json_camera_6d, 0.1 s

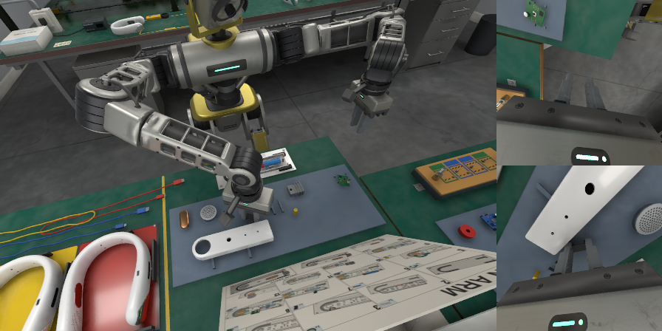R 6 134 607, 6 63 77, -95 -21 24, 24. L 326 -119 681, 6 64 77, -26 -73 63, 24. Base. Camera 1325, -6 -63 -77
{"right": {"position": [0.006, 0.134, 0.607], "rotation": [-0.314, 0.746, -0.588, -0.948, -0.208, 0.242], "gripper": 0.024}, "left": {"position": [0.326, -0.119, 0.681], "rotation": [-0.963, 0.240, -0.122, -0.262, -0.734, 0.627], "gripper": 0.024}, "base": [0.000, 0.000, 0.000]}

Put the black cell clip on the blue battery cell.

{"right": {"position": [0.006, 0.132, 0.604], "rotation": [-0.314, 0.746, -0.588, -0.948, -0.208, 0.242], "gripper": 0.000}, "left": {"position": [0.326, -0.119, 0.681], "rotation": [-0.963, 0.240, -0.122, -0.262, -0.734, 0.627], "gripper": 0.024}, "base": [0.000, 0.000, 0.000]}
